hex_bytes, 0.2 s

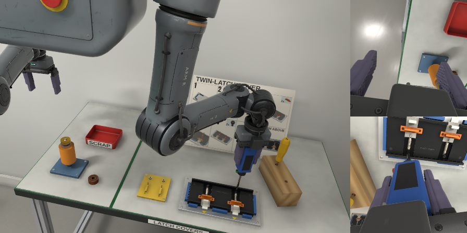R 278 630 712, 0 100 0, -99 0 -13, 46. L -442 566 965, 6 100 -1, 98 -6 -19, 94. Base. Camera 1614, 4 56 83, 100 -8 0

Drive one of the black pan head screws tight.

8008008008008008009D3800800800800800800000800800800
